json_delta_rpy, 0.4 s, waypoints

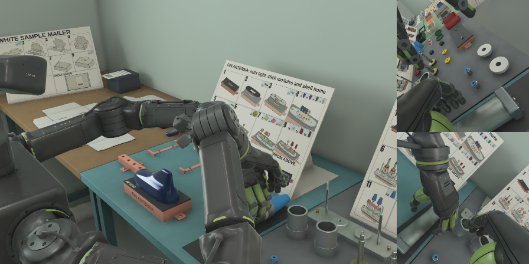R 410 -275 152, 0 1 -100, 98 18 1, 96, tips 15 -12 123, 21 106 124, 4 106 125, -13 107 122, -28 104 102. L 466 -186 58, 0 0 -100, 0 100 0, 65, tips 15 -7 124, 21 -86 125, 4 -87 125, -13 -87 122, -28 -89 109. Base. Camera -121 -867 641, 53 75 -40, 80 -60 -6

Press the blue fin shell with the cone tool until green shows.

{"right": {"position": {"x": 0.3, "y": 0.3, "z": 0.0}, "rotation": {"roll": 0.1, "pitch": 0.0, "yaw": 0.0}, "thumb": {"thumb_x": 0.0, "thumb_y": 0.1, "thumb_z": 0.0}}, "left": {"position": {"x": 0.1, "y": -0.8, "z": -27.9}, "grip": 0.68, "thumb": {"thumb_x": 0.1, "thumb_y": 0.3, "thumb_z": 0.0}, "index": {"index_x": 0.0, "index_y": -0.2, "index_z": 0.0}, "middle": {"middle_x": 0.0, "middle_y": -0.2, "middle_z": 0.0}, "ring": {"ring_x": 0.0, "ring_y": 0.1, "ring_z": 0.0}, "little": {"little_x": 0.1, "little_y": 0.0, "little_z": 0.1}}, "base": {"forward": 0.0, "left": 0.1, "turn_left": 0.0}}
